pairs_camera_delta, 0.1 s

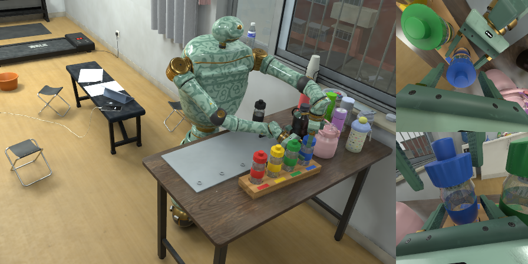R 529 107 1747, 71 56 -42, -67 37 -65, 82. L 530 39 1707, -6 84 54, 31 -50 81, 81. Base. Camera 1840, 6 -84 -54

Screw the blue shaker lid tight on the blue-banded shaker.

R: position x=-8 y=-5 z=+6 rotation rx=+0.0 ry=+0.0 rz=+0.1 | L: position x=+1 y=-10 z=-6 | base forward=+0 left=+0 turn_left=+0.0
